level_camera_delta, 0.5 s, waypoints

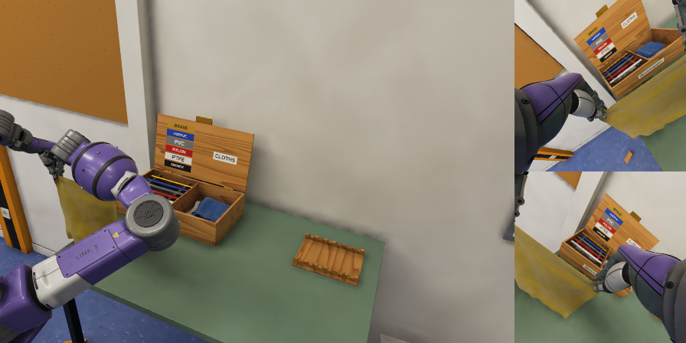R -382 545 884, 3 100 8, 32 -8 94, 0, tips 14 40 126, 22 51 126, 4 49 126, -13 47 122. L -578 544 969, 4 100 7, -47 8 -88, 0, tips 14 -42 126, 21 -52 126, 3 -49 126, -13 -47 122. Base. Camera 787, 3 46 89, 100 -6 0

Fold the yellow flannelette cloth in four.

R515520535498499501500t502518494i499490496m500494497r500500500 L514520534500501501500t503483495i499511495m501505497r500499500 B500500500
